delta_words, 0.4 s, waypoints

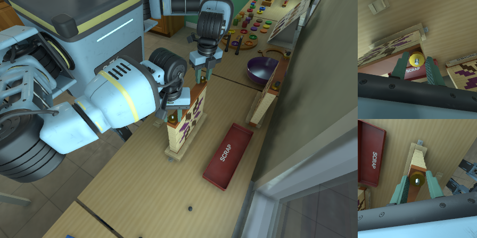R -31 448 327, 0 100 1, -100 0 -1, 36. L 90 449 527, -1 100 0, 91 1 42, 36. Base. Camera 733, -2 81 58, 100 2 0

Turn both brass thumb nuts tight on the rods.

R right 1 up 1 ccw 52 tipright 1 L left 1 up 1 ccw 52 B500500500
